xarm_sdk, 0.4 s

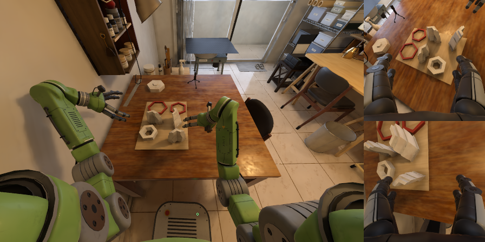R 514 -67 193, 34 32 -88, 4 -94 -33, 126, tips 18 -74 147, 18 74 147, -18 74 147, -18 -74 147. L 550 330 298, 48 -56 -68, -86 -45 -23, 126, tips 18 74 147, 18 -74 147, -18 -74 147, -18 74 147. Base. Camera 107 3 736, 63 2 -78, 4 -100 0
right.set_servo_cartesian([514.3, -67.2, 193.4, -159.7, -19.5, -4.7])
right.set_gripper_position(850)
right.move_thumb(18.4, -73.8, 146.7)
right.move_index(18.4, 73.6, 146.7)
right.move_middle(-18.4, 73.6, 146.7)
right.move_ring(-18.4, -73.6, 146.7)
left.set_servo_cartesian([550.3, 329.9, 297.7, -160.9, -44.3, -76.0])
left.set_gripper_position(850)
left.move_thumb(18.4, 74.0, 146.6)
left.move_index(18.4, -74.1, 146.5)
left.move_middle(-18.4, -74.1, 146.5)
left.move_ring(-18.4, 74.1, 146.5)
base.move(0.0, 0.0, 0.0)

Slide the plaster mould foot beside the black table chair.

right.set_servo_cartesian([514.8, -66.6, 192.7, -159.7, -19.5, -4.7])
left.set_servo_cartesian([550.9, 330.8, 297.2, -160.9, -44.3, -76.1])
base.move(54.7, 40.2, -12.4)
